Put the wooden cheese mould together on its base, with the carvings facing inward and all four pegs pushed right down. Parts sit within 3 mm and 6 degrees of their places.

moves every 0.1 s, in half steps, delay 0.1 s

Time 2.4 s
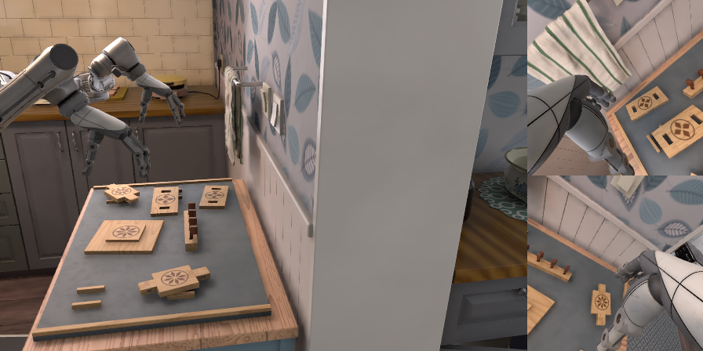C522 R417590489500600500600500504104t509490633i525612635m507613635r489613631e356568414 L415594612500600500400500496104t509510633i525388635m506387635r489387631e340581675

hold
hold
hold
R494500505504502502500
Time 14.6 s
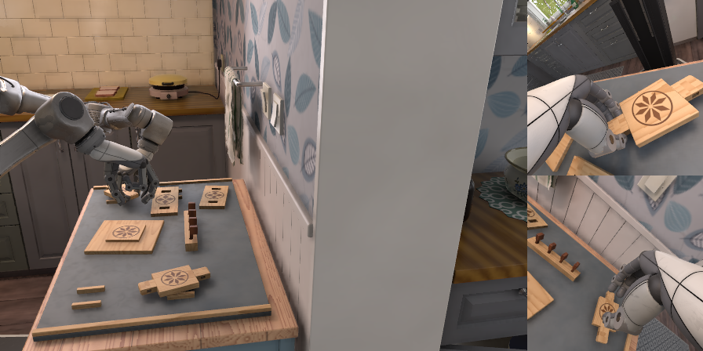C522 R425606489506600501596494527034t514526634i525575635m506576635r489543572e350585410 L394648588500600501568499574023t515470634i525430635m507430635r489456568e347606659

R486464592506518459500 L534440481512452497500t502472491r500500497
R484460604508520453500 L542438478514442497500t502472490r500499497
R484460612509520449500 L546438476514436497500t502472490r500499497
R485460614507522447500 L548438473514434495500t502472490r500499497
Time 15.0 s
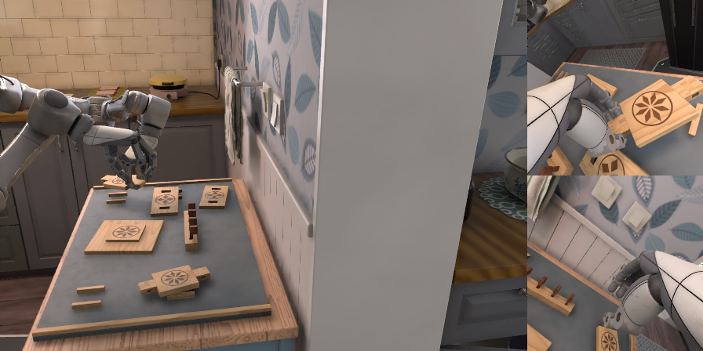C522 R424598508535593503592464514034t514526634i525575635m506576635r489543572e358593421 L402636584500599510537491592023t515470634i525430635m507430635r489456564e351600659

R485460614503522447500e566530626 L550438473514434495500t502472490r500499497
R485462614501522448500e561514635 L550438473514434495500t502472490
R485462614499522448500e555504639 L550438473516434497500t502472490m499516493r500499498
R486464610497520450500 L550438473514434499500t502472490r500499499
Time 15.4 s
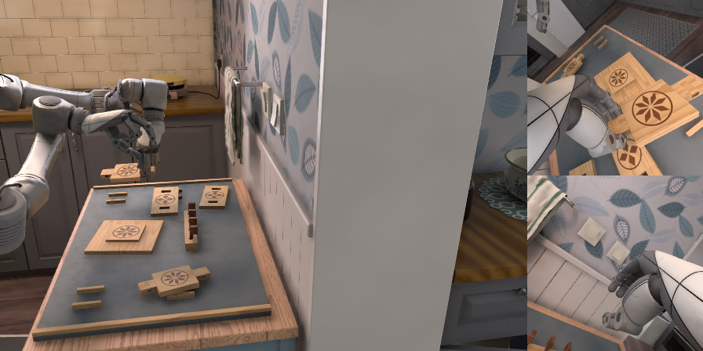C522 R423590531567574498574433499034t514526634i525575635m506576635r489543572e371600446 L412623579495598519491480598023t515470634i525430635m507430635r489455561e356592656

R489468597496518456500e524512628 L550438473514434503500t502472490
R492472581497514464500e506528610 L552438473513434507500t502472490
R493482555500510474500e495530577 L552438473511434509500t502472490
R495490529500506484500e492526545 L552440473511434509500t502472490
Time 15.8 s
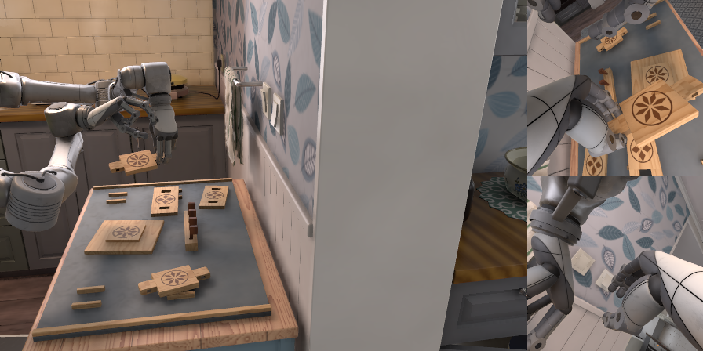C522 R421582550585552487551414493034t514526634i525575635m506576635r489543572e377602473 L422611574481595523449470581023t515470634i525430635m507430635r489454560e364583647

R497494510499502492500e494518519 L552436473513434509500t502472490
Re493516507 L550438473511434511500t502473490
L550440477511436511500t502473490
R498498498500500500500 L544446480511442509500t501473490
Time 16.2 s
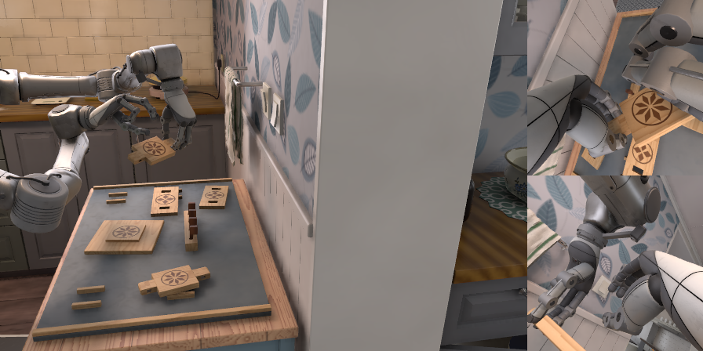C522 R421582553587547485546412493034t514526634i525575635m506576635r489543572e376606480 L433598569463592517421460547023t515470634i525430635m507430635r489454560e372572634

L535456485509452507500t501473490
L527464487507464505500t501473490e511454451
L515478493504478502500t501473490e507462469
L506486495502488500500t501473491e502476484
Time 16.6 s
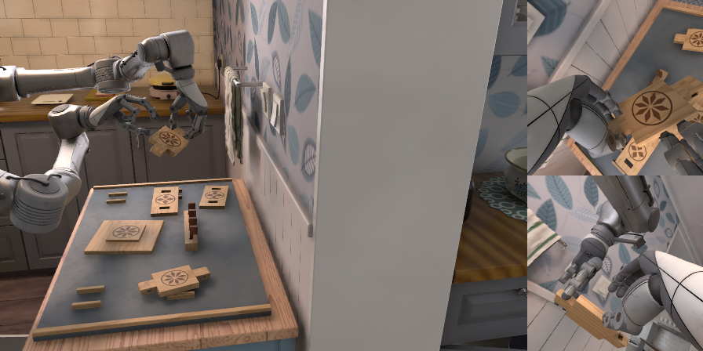C522 R421581553587547485546412493034t514526634i525575635m506576635r489543572e375606480 L440590566454588509413453518023t515470634i525430635m507430635r489454560e376561622

Lt501473491e501492492
Lt501473491
Lt501473491
Lt501473491
Lt501473491
